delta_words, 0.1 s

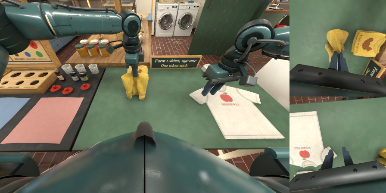R 267 296 272, -1 100 1, -98 -1 -18, 28. L -45 293 396, 2 100 9, 8 -9 99, 5. Base. Head 0 50. Camera 456, 0 77 64, 100 0 0

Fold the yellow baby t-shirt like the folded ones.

R right 0 L left 4 down 7 near 25 tipnear 1 cw 2 close 5 B500500500
